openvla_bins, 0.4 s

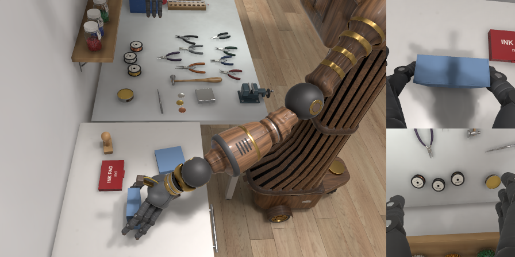R -157 -506 1309, -7 65 75, 7 76 -65, 126, tips 0 -75 145, 23 74 147, 0 74 147, -23 74 147. L -169 217 922, -76 46 45, -7 -76 65, 84, tips 0 53 145, 23 -85 142, 0 -48 147, -23 -85 142. Camera 1782, 7 -65 -75

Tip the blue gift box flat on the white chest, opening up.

128 128 129 128 128 128 255 128 128 128 128 128 128 128 128 128 128 128 128 128 126 129 128 126 127 139 128 128 128 128 128 128 128 128 128 128 128 128
